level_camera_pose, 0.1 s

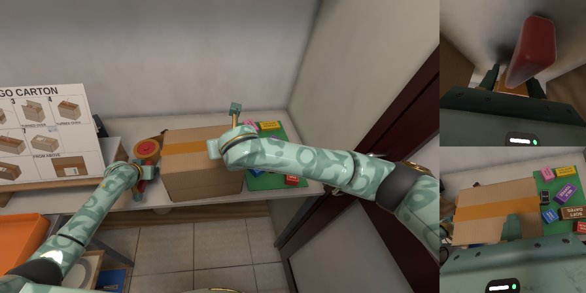R 11 420 379, -14 71 69, 98 -2 22, 0. L -290 651 452, 4 76 65, -100 0 5, 55. Base. Head 5 49. Camera 672, 0 75 66, 100 0 0
R503605345486571569598498522000 L427663363504576565400500505055 B500500500 E500500

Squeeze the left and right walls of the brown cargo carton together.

L427662363
